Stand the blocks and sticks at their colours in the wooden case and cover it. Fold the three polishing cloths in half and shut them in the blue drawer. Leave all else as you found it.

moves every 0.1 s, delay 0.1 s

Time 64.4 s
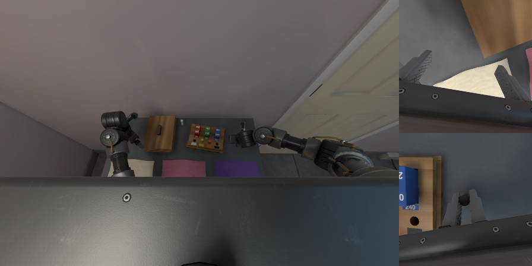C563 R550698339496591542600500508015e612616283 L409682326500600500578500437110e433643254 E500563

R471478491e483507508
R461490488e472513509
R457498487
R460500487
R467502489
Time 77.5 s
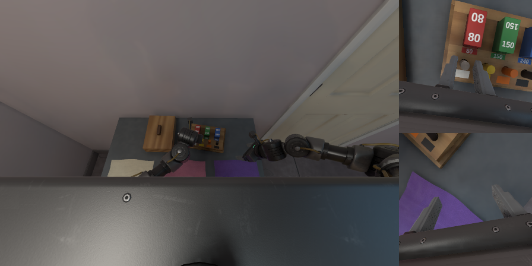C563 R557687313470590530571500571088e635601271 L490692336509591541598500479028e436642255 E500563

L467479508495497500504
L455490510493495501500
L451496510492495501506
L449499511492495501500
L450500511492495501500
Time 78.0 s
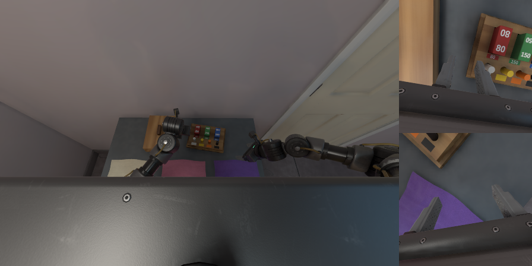C563 R557687313470590530571500571088e635601271 L472682341506594533599499485034e433642256 E500563

L452500511492495502500
L453499512492495502504
L455499511493495501500
L460499509494495501500
L466500507494496501500
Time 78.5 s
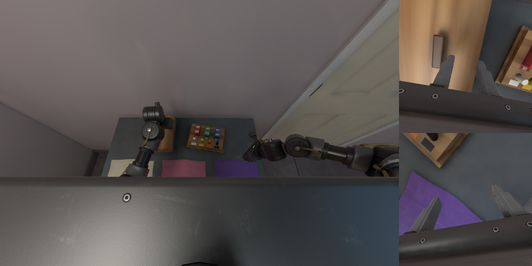C563 R557687313470590530571500571088e635601271 L449682346503598520600499494038e434641259 E500563

L472500506495497501500
L480504504497498501500
L487508502
L494507501
hold
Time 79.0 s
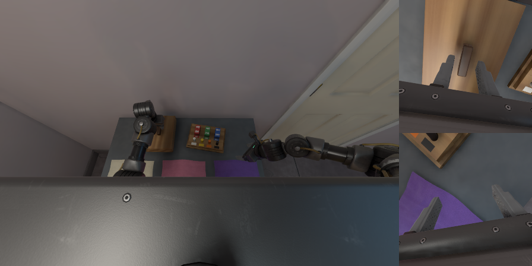C563 R557687313470590530571500571088e635601271 L438684348501599514600500498038e432640264 E500563

hold
hold
L500508500499500500500
L500516501
L501520501
L501516500
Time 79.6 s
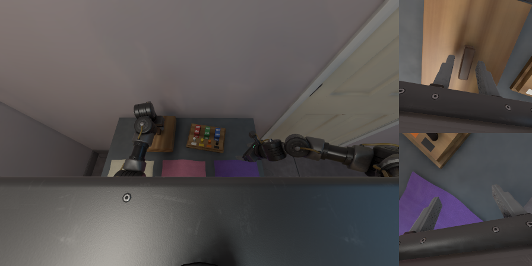C563 R557687313470590530571500571088e635601271 L438687348501599514600500498038e433640264 E500563

L501510499
hold
hold
L500501500500500500462
hold
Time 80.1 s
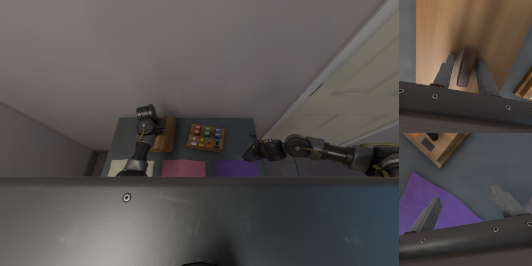C563 R557687314470590530571500571088e635601272 L438691348501599514600500498038e435640264 E500563

hold
hold
hold
hold
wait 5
Le496500498
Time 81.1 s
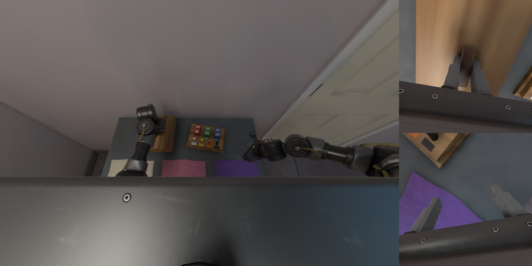C563 R557687313470590530571500571088e635601272 L438691348500599514600500498018e435640264 E500563

hold
L499501500500500500500
hold
Le496499504
hold
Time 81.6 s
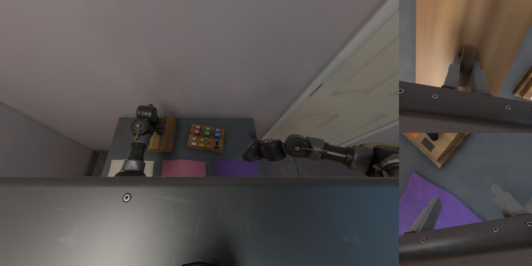C563 R557687313470590530571500571088e634601271 L438692349500599514600500498018e433640264 E500563

Le494498508
Le494497510
Le493496512
Le493496511
Le492495512
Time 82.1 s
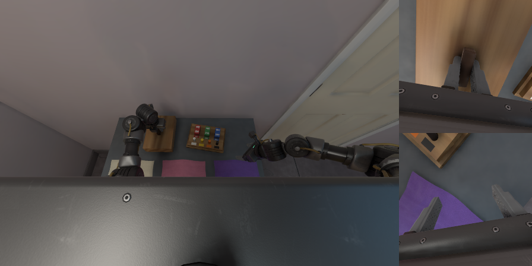C563 R557687313470590530571500571088e634601271 L438691348500599514600500498018e431639267 E500563

Le490494513
Le488493515
Le486493516
Le484492516
Le480490516
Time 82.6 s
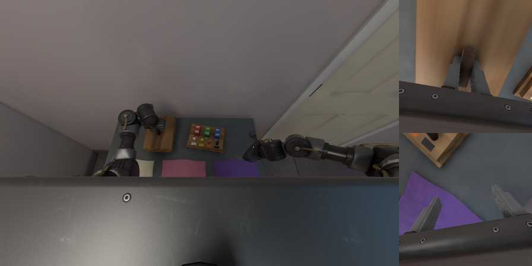C563 R557687313470590530571500571088e634601272 L438691349500599514600500498018e426637274 E500563

Le476489516
Le474488516
Le472487516
Le472485516
Le471483516
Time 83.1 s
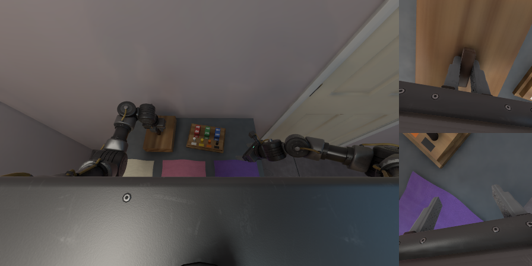C563 R557687314470590530571500571088e634601272 L438691349500599514600500498018e415631281 E500563

L501495502e466475523
L501487501e462465530
L500475501e460453537
L499467499e463447538
L502463498499503500500e472449535
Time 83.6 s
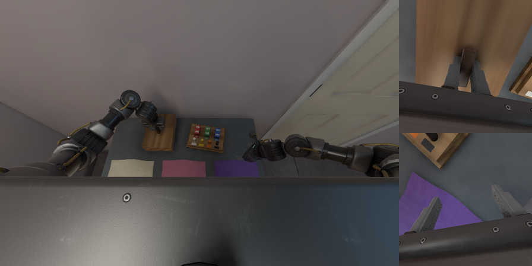C563 R557688313470590530571500571088e635601271 L439686349500599514600500498018e399618293 E500563

L510466495499509500500e485457530
L519474494500515500500e495467524
L524485494500519500500e503478518
L526493494500520500500e508485515
L526498494500520500500e510488514
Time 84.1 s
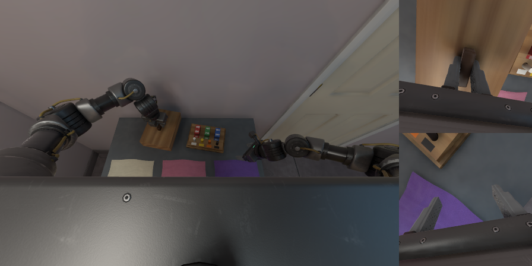C563 R557687313470590530571500571088e635601271 L446674346503599513597500477018e392599306 E500563

L526499493500520500500e511488514
L526498493500520500500e512488513
L526498494500519500500e514488513
L526499494500519500500e515487514
L526499494500519500500e516486514
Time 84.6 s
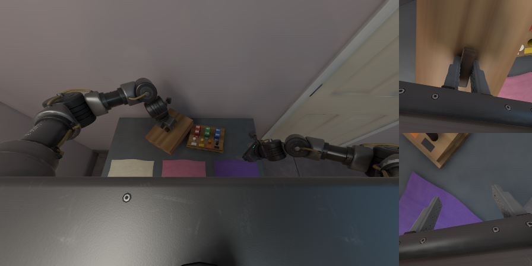C563 R557687313470590530571500571088e635601271 L459674343507599512584501446018e398593313 E500563

L527498494500520500500e519487514
L527498495500520500500e519492511
L527499496500519500500e520496509
L528499497500519499500
L528499498500519500500
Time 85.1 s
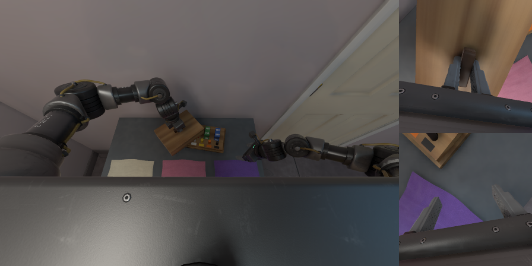C563 R557687313470590530571500571088e635601271 L472673341510599509561501421018e407588319 E500563

L529499498500519500500
L530498499500519500500
L531499500500519500500
L532499501500520500500
L532499502500520500500
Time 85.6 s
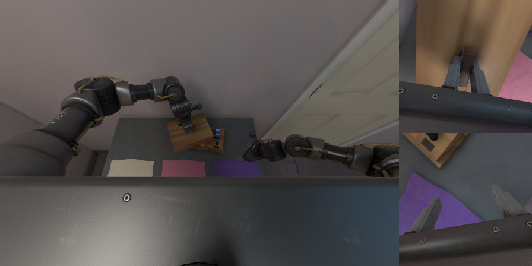C563 R557687313470590530571500571088e635601271 L487674340512599504531500405018e420587322 E500563

L532499503500519499500
L532499502500519499500
L531499502501519500500
L530499503501518500500
L527501503501516500500
